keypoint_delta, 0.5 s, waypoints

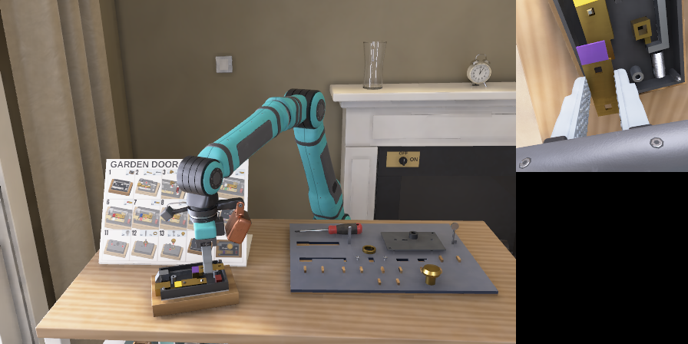R -136 579 1004, 1 100 0, -16 0 99, 25. Camera 681, -1 33 94, 100 3 0

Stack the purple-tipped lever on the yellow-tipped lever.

R456525496495500525501500475
